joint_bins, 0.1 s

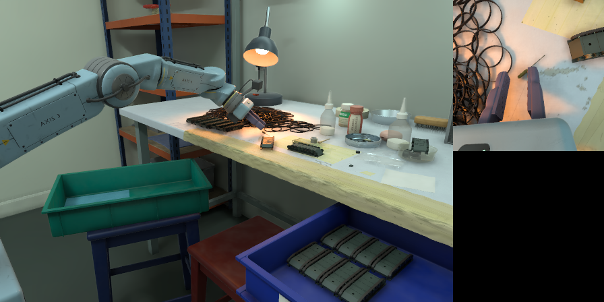R joints -4 65 9 38 -80 73 -118, 848 -39 777, 44 -62 -65, -81 -59 1, 26. Torso joints 285. Base. Camera 146 -683 1016, 63 71 -32, 75 -67 -2

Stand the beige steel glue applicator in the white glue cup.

128 128 128 131 128 126 131 93 128 128 128 128
